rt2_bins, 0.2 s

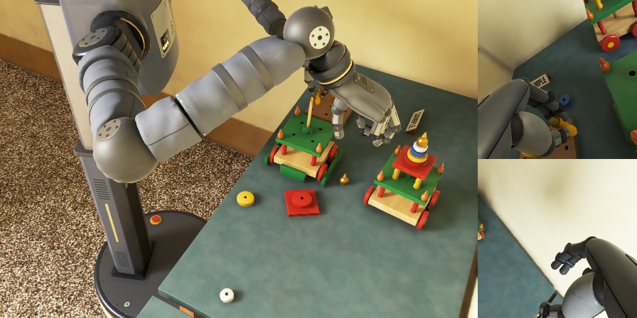R 559 -351 536, 0 0 -100, 100 0 0, 48, tips 15 16 124, 23 78 125, 6 79 125, -10 40 66, -21 39 59. L 513 253 157, 13 -2 -99, -98 13 -13, 5, tips 15 -37 124, 24 -58 125, 7 -56 125, -10 -42 57, -22 -41 52. Base. Camera 447 -990 1101, -10 69 -71, 99 15 0

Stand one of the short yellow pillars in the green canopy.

0 128 128 128 128 128 128 128 128 128 128 128 128 128 128 128 128 128 128 128 128 128 128 132 93 143 128 128 104 255 128 128 128 128 128 128 128 128 128 128 128 128 128 128 128 128 128 128
